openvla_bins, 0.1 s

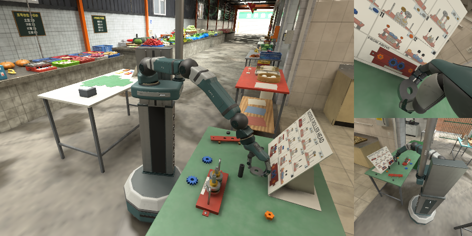R 359 233 873, -1 90 44, 69 32 -65, 48, tips 16 15 124, 24 79 125, 6 79 125. Base. Camera 652, 1 -90 -44

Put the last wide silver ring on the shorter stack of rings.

120 119 120 127 131 129 89 128 125 128 128 129 127 128 129 128 128 128 128
